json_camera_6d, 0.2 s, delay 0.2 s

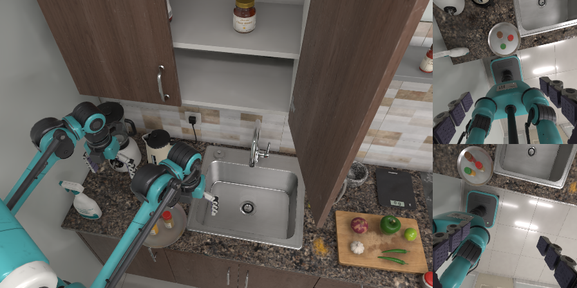R -71 195 1038, 3 63 78, 98 14 -15, 116. L -322 92 1093, 3 63 78, 98 14 -15, 116. Camera 1485, -3 -63 -78
{"right": {"position": [-0.071, 0.195, 1.038], "rotation": [0.197, -0.766, 0.612, 0.980, 0.135, -0.146], "gripper": 0.116}, "left": {"position": [-0.322, 0.092, 1.093], "rotation": [0.197, -0.767, 0.611, 0.980, 0.136, -0.146], "gripper": 0.116}}

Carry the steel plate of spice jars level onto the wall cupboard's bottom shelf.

{"right": {"position": [-0.069, 0.223, 1.074], "rotation": [0.196, -0.766, 0.612, 0.980, 0.135, -0.146], "gripper": 0.116}, "left": {"position": [-0.320, 0.120, 1.129], "rotation": [0.197, -0.767, 0.611, 0.980, 0.135, -0.146], "gripper": 0.116}}
